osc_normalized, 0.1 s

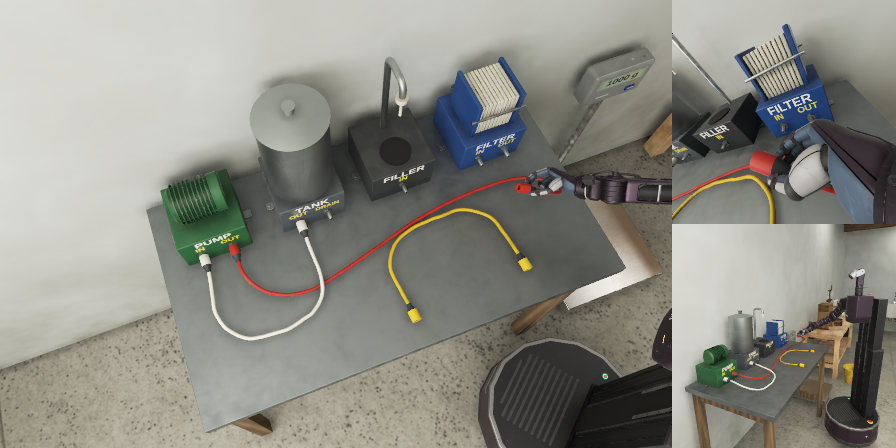R 474 -291 128, 61 67 -43, 65 -73 -21, 16, tips 13 24 104, 19 55 105, 5 50 105, -9 36 47, -18 35 43. Base. Camera 516 559 1488, 24 -33 -91, -85 -52 -3

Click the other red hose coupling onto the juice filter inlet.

[0.048, -0.029, -0.016, 0.091, 0.032, -0.126, 0.98, -0.003, -0.016, 0.009, 0.000, 0.006, 0.006, 0.001, 0.010, 0.006, 0.000, 0.000, 0.000, 0.000, 0.000, 0.000, 0.000, 0.000, 0.000]
